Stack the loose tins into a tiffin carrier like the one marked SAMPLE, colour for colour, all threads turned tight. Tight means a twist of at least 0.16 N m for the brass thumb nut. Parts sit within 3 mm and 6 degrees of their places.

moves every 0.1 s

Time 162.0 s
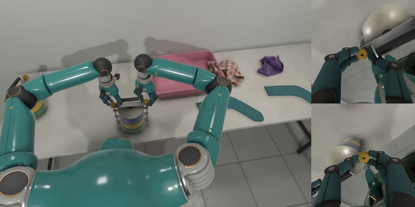C554 R491694399501600500588499452021t500481645i512520646m488518646e561646375 L452696393500600499588500452020t500519645i512482646m488481646e385643361

R500500501500533500500t500504498i500496499m500497499 L500500499501532500500
R500500501500552500500t500506498i500495499m500496499 L499500499501552500500t500493498i500506499m500507498
R501500500500555500500t500505498i500497499 L499500500501555501500
R501500500500555500500i500497499m500496499 L499500500501555501500
R501500500500555499500m500497499e501496500 L499500500500555501500t500495498i500503499m500505499e499497500
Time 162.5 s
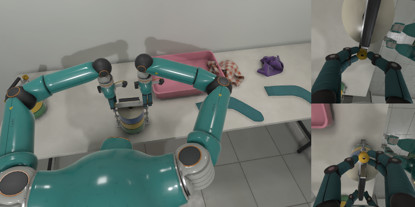C554 R491694399500600500512500401019t500481645i512518646m488517646e561646375 L451696393500600500513500401018t500518645i512483646m488482646e384644360

R501500500500556499500t500502500i500499500m500499500 L499500500500556501500t500498499i500501499m500501499
R501500500500548499500t500499500i500501500m500501500 L499500500501548501500t500501500i500499500m500499500
R501500500500509500500t500499500i500502500m500502500 L500500500500509500500t500502500i500497500m500497500
R500500500500467500500 L501500500499468499500
R499500500500449500500 L501500500499449499500
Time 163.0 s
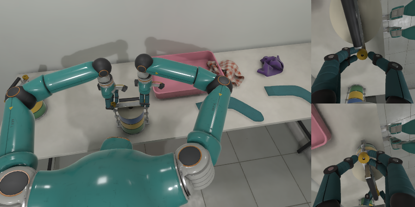C554 R492694399501600500496500400023t500480645i512520646m488519646e561645375 L451696393501600499497499400023t500520645i512481646m488479646e384644360

R498500500500445501500 L501500500500445500500t500501500i500498500m500501500e501497500
R499500499500444501500 L501500500500444500500t500501500m500501500
R500500499500445500500t500501501i500498501m500498501 L501500501500445499500t500499500i500502500m500503500
R500500499500445500500t500502500i500499500m500499500 L500501501499445499500t500498500i500502500m500501500
R499500499499452500500t500506498i500496499m500497499 L500500501499452499500t500495499i500504499m500503499
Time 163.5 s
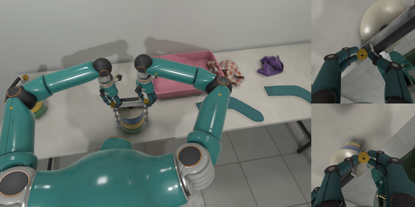C554 R491694399501600500584499446021t500481645i512519647m488518646e561646375 L452696393500600500584500446022t500520645i512481646m488480646e384644361

R499500500500491500500t500509497i500493498m500494498 L500500500500491500500t500492497i500506498m500505498
R500500501500533500500 L500500499501533501500e500496500
R501500501500552500500 L500500499501552501500t500493498i500506499m500505499
R501500500500555500500t500503499i500497499m500497500 L499499499500555501500
R501500500501555500500m500498500 L499499500500555500500
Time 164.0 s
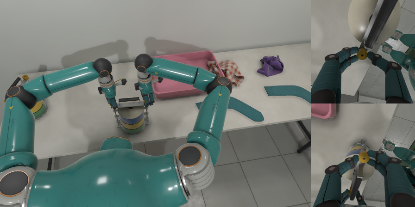C554 R491694399500600500532500405018t500482645i512518646m488517646e561646375 L451696393500600500533500406019t500518645i512482646m488482646e384643361

R501500500500555499500t500503499i500498499 L499500500500555500500t500495498i500504498m500503499
R501500500500556499500t500501500i500499500m500499500 L499500500501556501500t500498499i500501499m500501499
R501500500500548500500t500500499i500501500m500501500 L499500500501548501500t500501500i500499500m500499500e499497500
R501500500500509500500t500498500i500502500m500502500 L500500500500509500500t500501500i500498500m500498500
R499500500500468500500i500502500m500502500 L500500500499468499500
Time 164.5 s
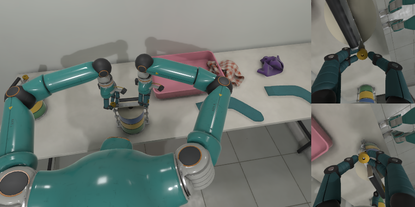C554 R492694399501600500476500403021t500480645i512519646m488518646e561646375 L451696393500600500477500403022t500520645i512481646m488481646e384643360

R498500500500448500500i500502500 L501500500499448499500
R499500500500445500500i500501500m500501499 L501500500500444500500
R500500499500445501500 L501500500500444500500e501498500
R499500499499445501500t500501500i500497500m500499500 L501500501499445499500t500499501i500502501m500502501
R499500499499445500500t500502499i500498499 L500500501499445499500t500498500i500501500m500501500
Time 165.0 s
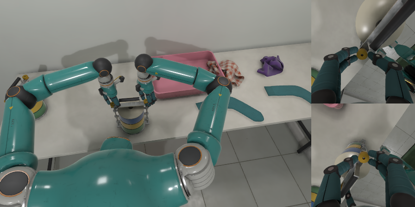C554 R491694399500600500563500423023t500480645i512520646m488519646e561646375 L452696393500600500564500424022t500520645i512480646m488480646e384643360

R499500499500452500500t500506499i500496499m500496500 L500501500499452499500t500495498i500504499m500503499
R500500500501491500500t500508497i500495498m500494498 L500500500500492500500t500491497i500507498m500507498
R501500501501532500500t500505499i500495499m500496499 L500499500501533501500t500494498i500505499m500505499
R501500501500551500500 L500499499501551501500t500496499m500503500e499496500
R501500501500555500500e501496500 L500500499501555500500i500503499m500502500
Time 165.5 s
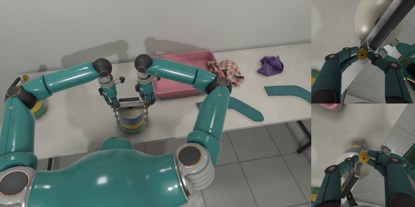C554 R491695399500600500551500414018t500482645i512519646m488517646e561646375 L451696393500600500552500415018t500517645i512482646m488482646e384643361

R501500501500556499500 L499500500500556500500t500497499
R501500500500555499500t500504499i500496499 L499499500500555501500t500498499i500502499m500501499
R502500500500555500500t500501500i500499500m500499500 L500500500501555501500t500499500i500501500m500501500
R502500500500548500500t500499500i500501500m500501500 L500500500501548501500t500501500i500499500m500499500
R501500500500511500500t500498500i500502500m500502500 L500500500500510500500t500502500i500497500m500497500
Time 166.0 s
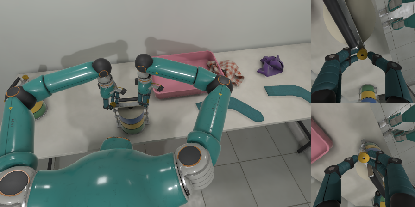C554 R491694399500600500465500406020t500481645i512519646m488517646e561645375 L451696393500600500466500406019t500518645i512482646m488482646e384644360

R500500500500471500500i500502500 L501500500499470499500e500497500
R499500500500451500500 L501500500499452499500
R499500500500447500500i500500499 L500500500500448500500t500501500
R499500499500448500500i500499500 L501500500500448500500i500499500
R499500499500448501500t500502500i500497500m500501500 L501500501499448499500t500499500i500503500m500503500
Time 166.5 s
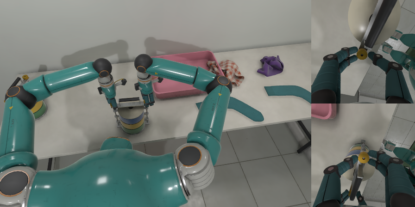C554 R491694399501600500551500414023t500480645i512520646m488519646e561646375 L452696393500600500551500414024t500520645i512480646m488479646e384643361

R499500499499448501500i500499500m500499500 L501500501499448499500t500498500i500502500m500501500
R499500499499452500500t500506498i500497499m500497499 L500500500499451500500t500494498i500504499m500503499
R499500499500470500500t500508497i500495498m500494498 L500500500500470500500t500492497i500506498m500505498e500497500
R500500500500489500500m500495499 L500500500500489500500
Ri500495499m500495499 Lm500506499
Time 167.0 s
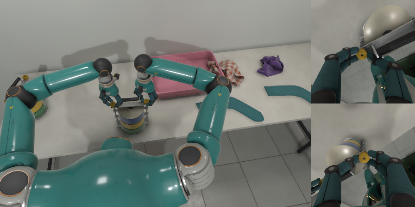C554 R491695399501600499589499454019t500482645i512518646m488518646e561646375 L452697393500600500590500456019t500518644i512483646m488481646e385643361

hold
Rt500509497i500494498m500494498 Lt500492497i500506498m500507498
Rt500516494i500489496m500488496 L500500500500501500500t500485494i500511496m500512496
R500500500500502500500t500521490i500485494m500484494 L500500500500502500500t500480491i500515494m500516494
Ri500485494 L500499500500503500500t500480491m500516494
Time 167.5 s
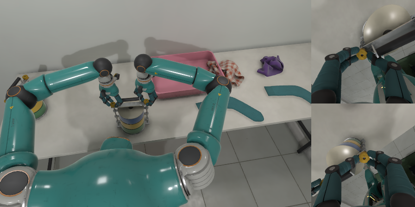C554 R491695399501600499588499453016t500483644i512517645m488516646e560646376 L452697393500600500589500454017t500517644i512484646m488482646e385643361

R500500500500504500500t500521490i500484494m500484494 L500499500500505500500t500480491i500515495m500517494
R501500500501518500500 L500499500501518500500
R501499500501532500500t500520491 L500500499501532500500t500480491
R501499500500526500500 L500500500500525500500i500515494
L500500500500510500500
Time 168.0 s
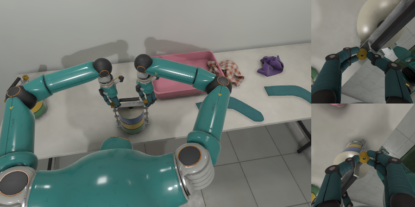C554 R491695399501600500567500426015t500484644i512517645m488516645e561646375 L452697393500600500568500426016t500516644i512484646m488482646e384644361

R500500500500502500500
hold
hold
R501499500500520500500 L500500500500520500500
R501499500500537500500 L500499500500537500500
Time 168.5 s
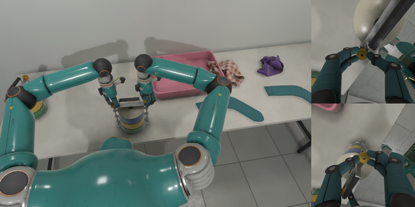C554 R491695399501600500557500418015t500484644i512517645m488515645e561646375 L452697393500600500558500419016t500516644i512484646m488482646e384644361

R501500500500527500500 L500499500500528500500
R500500500500510500500
hold
L500500500
R500499500500503500500 L500500500500504500500
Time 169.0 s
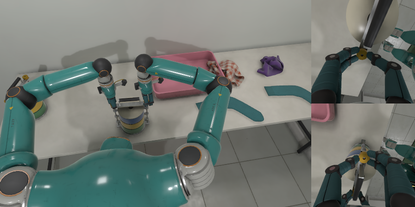C554 R491695399500600500535500406015t500484644i512517645m488516645e561646375 L451697393500600500536500407016t500516644i512484646m488482646e384644361

R501499500500520500500 L500499500500521501500
R501500500500535500500 L500499500501535501500e500496500
R501500500500527499500 L500500500501526500500
L500500499500510500500
hold
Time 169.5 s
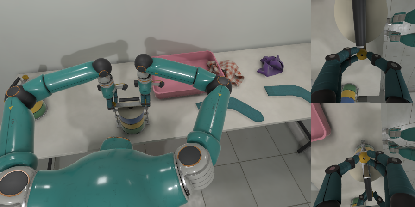C554 R491695399501600500500500400015t500484644i512516645m488516645e561646375 L451697393500600500501500400016t500516644i512484646m488482646e384643360

hold
R500499500500497500500t500510496i500492497m500492497 L500499500500512500500
R500499500500492500500t500499500i500499500m500499500 L500499500500522500500
R500500499500478501500t500499500i500501500m500501500 L500500499500516500500
R499500499500463501500t500498500i500502500m500502500
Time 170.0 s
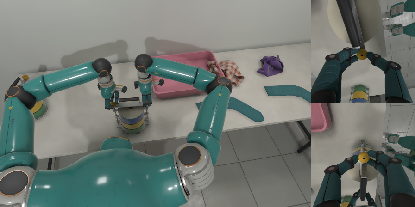C554 R491695399500600500524500403020t500481645i512519646m488517646e561646375 L451697393500600500480500402016t500516644i512484646m488482646e384643360

R500500500500457500500
R500500500500456500500t500502500i500499500m500499500
R499500499500455501500t500510497i500492498m500492498
R499500499500458501500t500518492i500485495m500486495
R500500500500475500500t500518492i500485495m500485495
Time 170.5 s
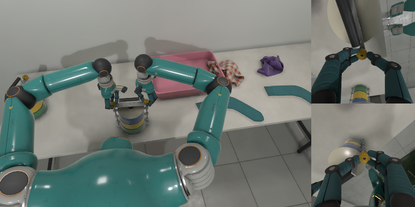C554 R491695399500600500585500448016t500484644i512518646m488516645e561646375 L451697393500600500480500402016t500516644i512484646m488482646e384643360

Rt500514494i500488496m500489496
R501499500500501500500t500516493i500487495m500487495 L500499500
R501500500500505500500t500518492i500485495m500486495
R501500501500520500500t500519491i500484494m500485494
R500500501501532500500
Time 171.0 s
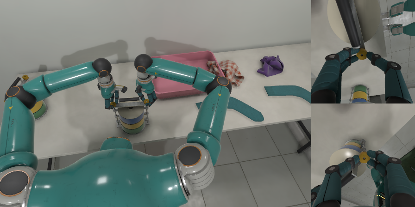C554 R491695399501600500574499433015t500484644i512516645m488516645e561646375 L451696393500600500480500402016t500516644i512484646m488482646e384643360

R500499501501524500500
R500499500500509500500i500487495
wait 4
R499499499
Lm500518493
hold
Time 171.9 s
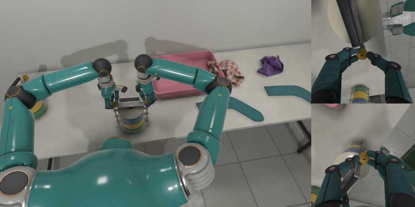C554 R491695399501600500564499423015t500484644i512516645m488516646e561646375 L451696393500600500480500402016t500516644i512484646m488482646e384643360

hold
R500499500500512500500 L500500500500498500500t500490496i500508497m500509497
R500499500500522500500 L500500500500493500500t500499500i500501500m500501500
R500499500500517500500 L501500500500479500500t500501500i500498500m500499500
L501500500500466499500t500502500i500497500m500497500
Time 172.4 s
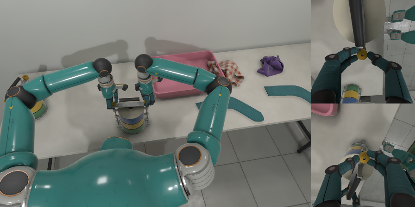C554 R491695399501600500547500412015t500484644i512516645m488516646e561646375 L451696393500600500496500400019t500518645i512483646m488480647e384643361

L500500500499461499500
L500500500499460500500e501498500
L500500501499460500500m500501500
L500500501500460499500t500497500i500499500m500504500
L500501501500460499500t500501500
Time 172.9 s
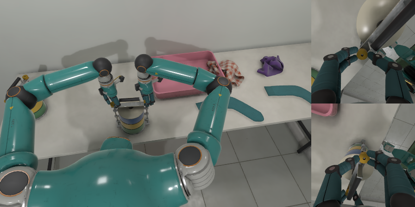C554 R491695399501600500547500412015t500484644i512516645m488516646e561646375 L452696393500600500565500424022t500519645i512480646m488480646e384643361

L500500501500463500500m500505500
L500500500500478500500t500493498i500506499m500505498
Lt500484494i500513496m500511496
L500500500500501500500t500483494i500513496m500511495
L500499500500505500500t500489496i500508498m500509497
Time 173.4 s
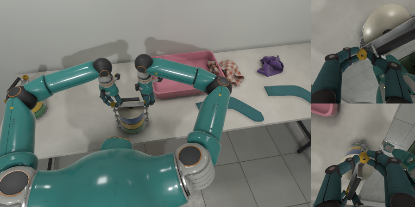C554 R491695399501600500547499412015t500484644i512516645m488516646e561646375 L452697394500600500586500449016t500517644i512483646m488483646e385644361

L500499500500520500500t500487495i500509497m500511496
L499499500500533500500e500496500
L500499500500524500500t500486495i500510497m500512496
Lt500486494
L500499500500502500500t500484493i500512495m500513495
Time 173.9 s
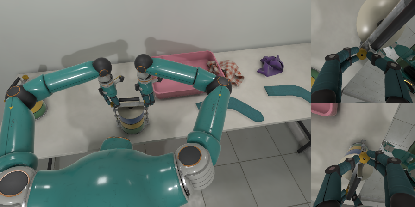C554 R491695399501600500547499412015t500484644i512516646m488516646e561646375 L451697393500600500565499424016t500516644i512483646m488484646e384643361

Lt500482491i500515494m500515494
Lt500480490i500516493m500517493
R500499501500502500500 Li500516494
R500499501500512500500
R500499501500520500500
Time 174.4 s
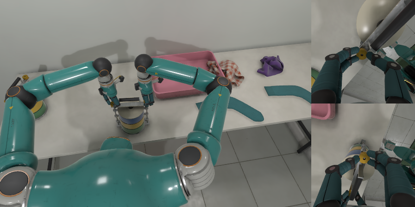C554 R491695399501600500536499407015t500484644i512516646m488517646e561646375 L451697394500600500565500424015t500516644i512484646m488484646e384643361

R500499501500515500500m500483493
hold
R499499500501502500500
hold
R499499500500501500500
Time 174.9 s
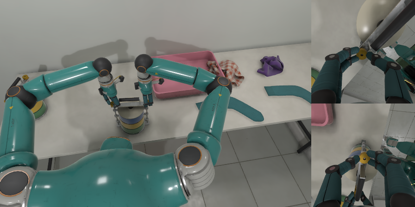C554 R491695399501600500528500404015t500485644i512516646m488517646e561646375 L451697394500600500565500424015t500516644i512484646m488484646e384643360

R500499500500503500500
R500499500500512500500e501496500
R500499500500521500500
R500499500500516500500
hold
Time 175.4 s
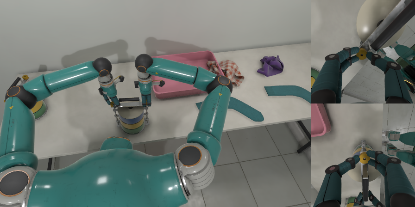C554 R492695399501600500508499400015t500484644i512516646m488517646e561646375 L451697394500600500565500424015t500516644i512484646m488484646e384643361

hold
R499499500500499500500t500513494i500490496m500486494 L501499499500498500500t500485493i500512495m500512495
R499499500500498500500t500505499i500497499m500495499 L501499499500497500500t500495498i500504499m500504499
R499497500t500499500i500501500m500501500 L501497499500498500500t500501500i500499500m500499500
R499494500t500498500i500502500m500502500 L500494500t500502500i500498500m500498500
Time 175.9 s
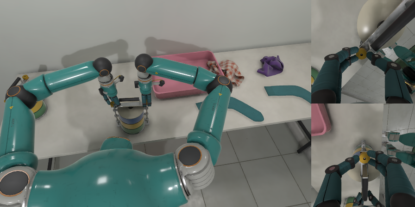C554 R492694399501600499510499400018t500483645i512517646m488519646e561645375 L451696394500600500567500426017t500516644i512482646m488482647e385643361

R499486500501500500500t500497500i500503500m500503500 L500486500t500503500i500498500m500498500
R500478500t500496500i500503500m500503500 L499478499t500504500i500497499m500498499
R504473496t500494500i500505500m500504500 L497474494t500507501i500495500m500495500
R509472491t500494500m500504500 L495472489t500506501
R515474484t500496501i500503500e516476491 L491475479t500505501i500497501
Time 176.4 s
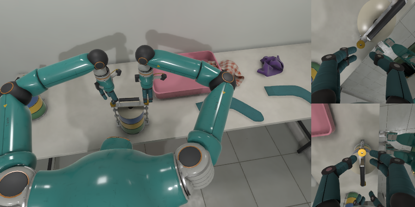C554 R494681396501600500510500400031t500476645i512523646m488524646e562639375 L450683390500600500567500426030t500524645i512477646m488477646e383637360

R521480477e523475486 L487481471
R523485473 L486486468m500499500
R522489475t500499500i500501500 L486489469
R517492482 L490493477
R510495489 L494496486
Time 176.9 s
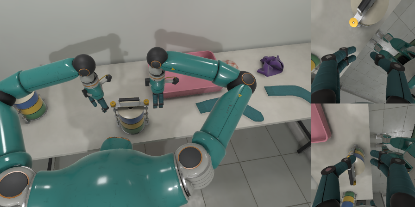C554 R504675384500600501510501400033t500474645i512525646m488525646e574631367 L444677376500600500567500426033t500526645i512475647m488476646e373633355

R504498495 L497498494
hold
hold
hold
hold
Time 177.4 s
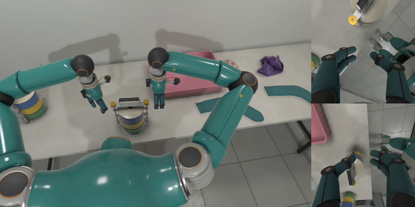C554 R505674383501600500510500400034t500474645i512525646m488525646e575631366 L443676375500600500567500426033t500526645i512475647m488475646e372633355

hold
hold
hold
hold
hold
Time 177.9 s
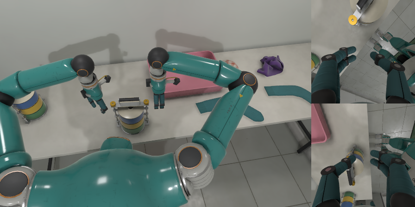C554 R505674383501600500510500400034t500474645i512525646m488525646e575631366 L443676375500600500567500426033t500526645i512475647m488475646e372633355

done
